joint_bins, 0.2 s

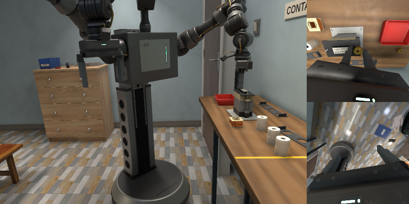R joints -23 136 20 106 -66 37 131, 448 -472 1064, 0 0 -100, 0 -100 0, 110. L joints 123 17 -129 100 -57 26 -159, 541 180 955, 0 0 -100, -52 85 0, 32. Torso joints 660. Base. Camera 1037 -747 1160, -76 60 -27, 63 78 -5

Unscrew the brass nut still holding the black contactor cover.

128 128 128 128 128 128 128 255 128 128 128 128 128 128 128 1 128 128 128 128
